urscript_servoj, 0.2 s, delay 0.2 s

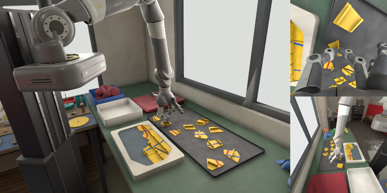R joints -46 67 4 102 -19 14 4, 382 370 41, 0 0 -100, 57 82 0, 0, tips 0 -13 175, 30 116 163, 0 8 177, -30 118 162. Torso joints 991. Base. Camera 470 -570 560, -20 91 -36, 98 18 -8
servoj([-0.7943, 1.1626, 0.0669, 1.7744, -0.3362, 0.2454, 0.0658])
rq_move(255)
set_thumb([0.000, -0.013, 0.175])
set_index([0.030, 0.116, 0.163])
set_middle([0.000, 0.008, 0.177])
set_ring([-0.030, 0.118, 0.162])
set_torso([0.991])
set_base([0.000, 0.000, 0.0000])

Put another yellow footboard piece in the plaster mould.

servoj([-0.7502, 1.0330, 0.0959, 1.9318, -0.5014, 0.2312, -0.1518])
set_thumb([0.000, -0.001, 0.170])
set_index([0.030, 0.104, 0.171])
set_middle([0.000, -0.012, 0.167])
set_ring([-0.030, 0.105, 0.171])
set_base([0.000, 0.000, -0.0001])
